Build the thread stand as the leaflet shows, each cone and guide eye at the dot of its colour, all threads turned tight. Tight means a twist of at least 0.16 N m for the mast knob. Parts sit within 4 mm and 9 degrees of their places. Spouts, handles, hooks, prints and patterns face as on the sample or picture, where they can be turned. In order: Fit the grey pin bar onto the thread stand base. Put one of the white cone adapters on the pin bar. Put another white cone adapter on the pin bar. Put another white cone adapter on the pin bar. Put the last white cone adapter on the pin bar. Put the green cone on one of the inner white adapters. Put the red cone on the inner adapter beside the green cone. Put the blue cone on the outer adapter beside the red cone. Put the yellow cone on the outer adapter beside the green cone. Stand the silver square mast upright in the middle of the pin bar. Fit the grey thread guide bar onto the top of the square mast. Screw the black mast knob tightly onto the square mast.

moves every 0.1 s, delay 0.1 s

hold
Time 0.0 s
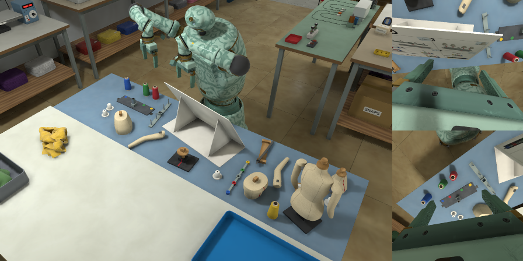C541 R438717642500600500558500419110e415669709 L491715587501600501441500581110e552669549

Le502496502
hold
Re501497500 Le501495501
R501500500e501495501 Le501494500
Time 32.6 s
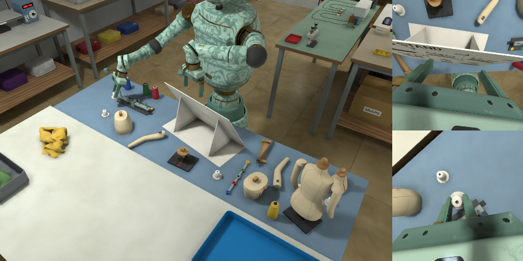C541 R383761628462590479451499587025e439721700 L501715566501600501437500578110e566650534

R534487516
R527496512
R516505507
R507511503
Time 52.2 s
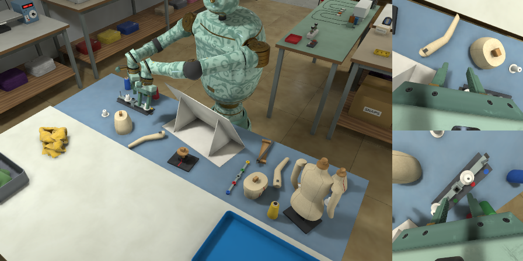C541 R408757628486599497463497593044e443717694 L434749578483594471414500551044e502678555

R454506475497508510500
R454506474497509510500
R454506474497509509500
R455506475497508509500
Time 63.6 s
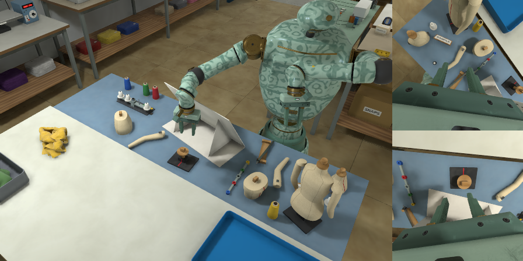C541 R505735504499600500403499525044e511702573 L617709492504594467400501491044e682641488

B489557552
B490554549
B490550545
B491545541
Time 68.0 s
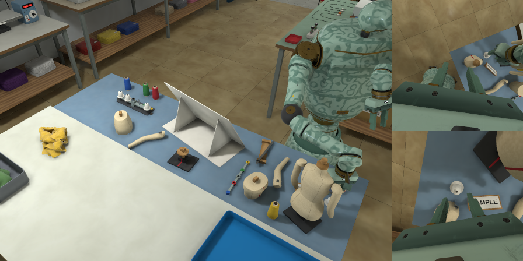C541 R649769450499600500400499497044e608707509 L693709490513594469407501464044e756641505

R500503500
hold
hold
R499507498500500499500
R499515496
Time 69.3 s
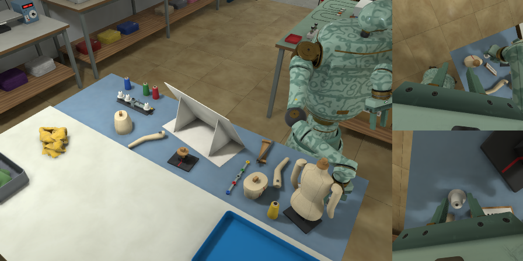C541 R649781449500600499400500497044e613711510 L693709490513594469407501464044e756641505

R500500500500500500460
R500499501500500500460
R500499501500500500490
R500499500500500500490
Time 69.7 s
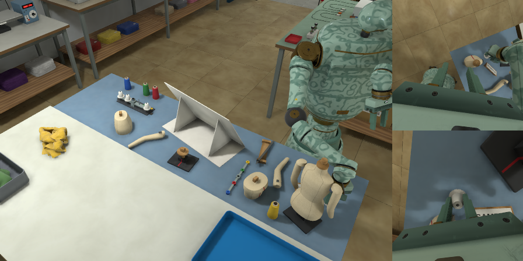C541 R649781449500600499400500497025e613711510 L693709490513594469407501464044e756641505

R500499500500500500490
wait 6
R501499501
hold
hold
hold
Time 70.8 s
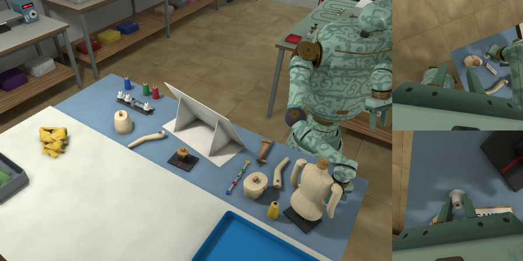C541 R649781449500600499400500497025e613711510 L693709490513594469407501464044e756641505

R500489500 L505507506501500501500
R500477502 L511516511502500501500
R499465507500501500500 L517524517504500501500
R497459515500502500500 L521531522505500502500
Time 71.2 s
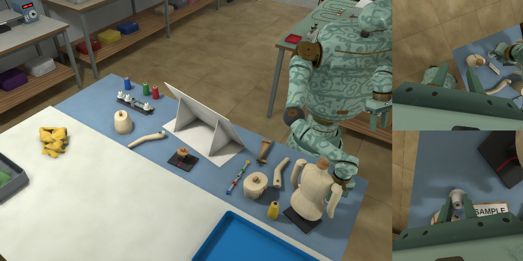C541 R649774450500600499400500498025e611710510 L696714493512595472407501464044e758643504

R494458525501502500500 L523534523505500502500
R493461533501502500500 L524535524505500502500e525529497
R492467540501502500500 L524536525506500502500e524530499
R491475544502503501500 L524536524506500502500e526530501
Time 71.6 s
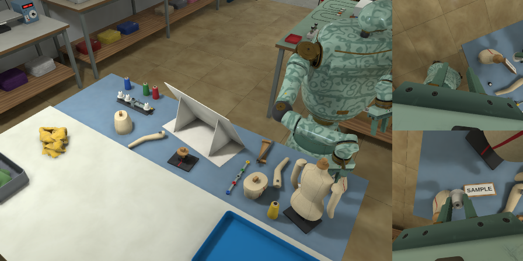C541 R647755464500600498400500501025e594703513 L707731505509598480407501464044e771656503

R490484548 L525536525505500502500
R490493552501502500500 L525536525505500502500
R489498553501503500500 L524535524506500502500
R489502553 L524536524506500502500
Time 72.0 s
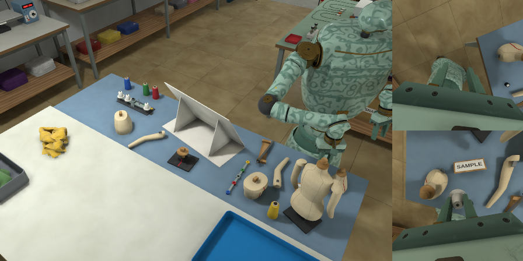C541 R643751482500600498400500505025e583701519 L717745514506599487407501464044e779666504

R490507552501502500500 L525536524505499502500
R490512551501503500500 L525535524505500502500
R490518549501503500500 L523534524505500502500
R491524547501502500500 L521531522505500502500
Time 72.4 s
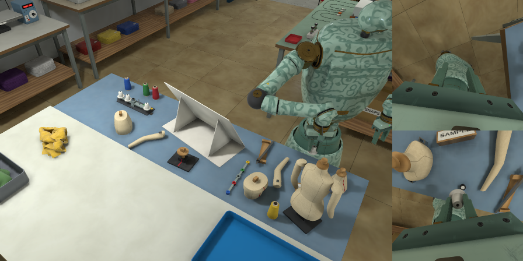C541 R638756507500600499400500509025e571701533 L729763526502600497407501464044e795683514

R492529543501502500500 L517524516504500501500
R492533540501503500500 L512515511502500501500
R493535537 L506507506
R494533533500502500500
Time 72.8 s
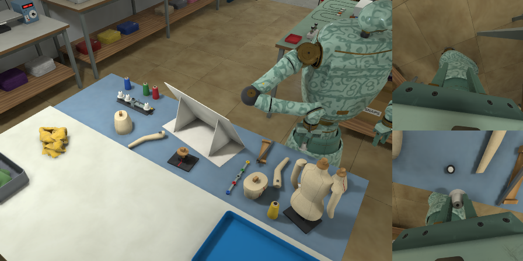C541 R635768523500600500401500512025e567705542 L734770531500600501407500464044e800688519

R496526525 L500500500
R497517517500501500500
R498508509
hold
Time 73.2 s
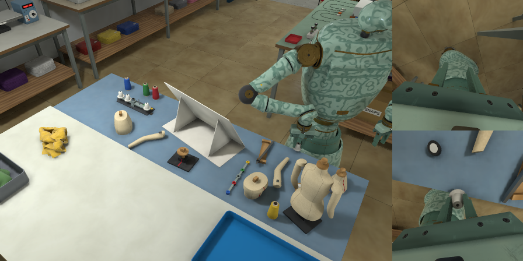C541 R634778533500600500401500514025e566708550 L734771531500600501407500464044e801689520

R500500500
hold
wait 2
R501497500e501497501 L500497500e501500503
R501491500499500500500e501491503 L500491500e503498509
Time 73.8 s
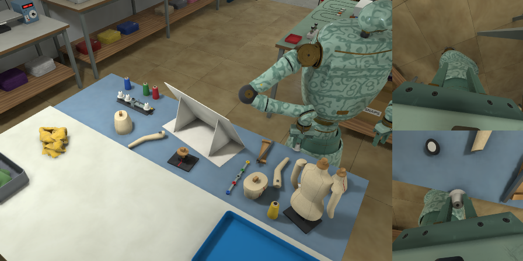C541 R634778533500600500401500514025e566708550 L734770531500600501407500464044e801689520

R500483500e501483504 L500483501e504491513
R500476501e500478504 L500476501e504485513
R500473501e500476503 L500473500e504483512
R500476500e500478503 L500477500e503484511
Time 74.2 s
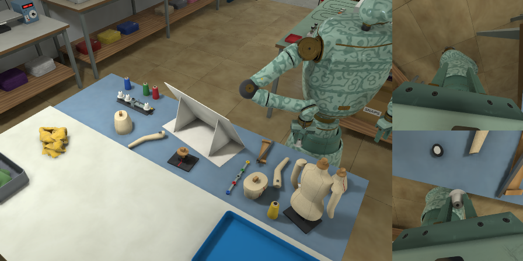C541 R634768533500600499401500514025e566699552 L734760531500600500407500464044e803683526

R500480500e501479503 L500481500e501485510
R500482501e501480503 L500482501e501486510
R500486501e502481504 L501485501e501489511
Re502489503 Le501496509
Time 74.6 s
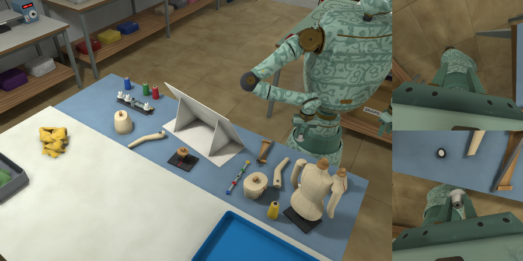C541 R634760533500600499401500514025e567690553 L734753531500600501407500464044e804677530

R500499500
hold
hold
hold
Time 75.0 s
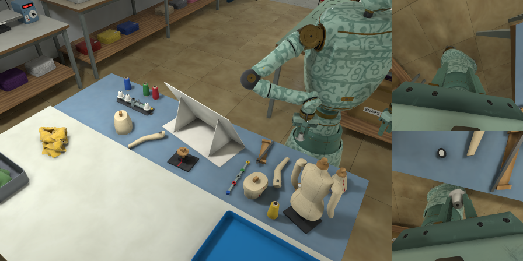C541 R634761533500600499401500514025e567690553 L734753531500600501407500464044e804677532

hold
B501497497
R500499500501500500500 B502490489
B503481479
